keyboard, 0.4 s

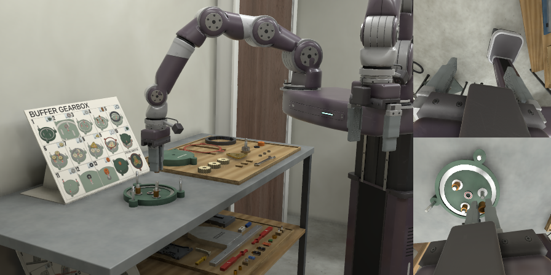R -150 395 1460, 0 100 0, 43 0 90, 14. L 350 209 1009, 0 100 0, -41 0 91, 94. Base. Camera 483, 0 20 98, 100 -1 0

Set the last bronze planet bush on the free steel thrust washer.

R> f12 x14
